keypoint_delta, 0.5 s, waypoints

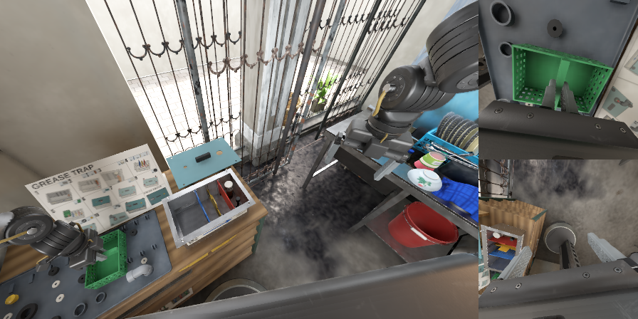R 300 338 278, 0 100 0, 89 0 -45, 110. L -511 700 146, 1 100 0, -44 0 90, 11. Base. Camera 769, 0 74 67, 100 0 0

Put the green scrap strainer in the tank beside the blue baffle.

R500500500 L519424509505501489495501510 B500500500
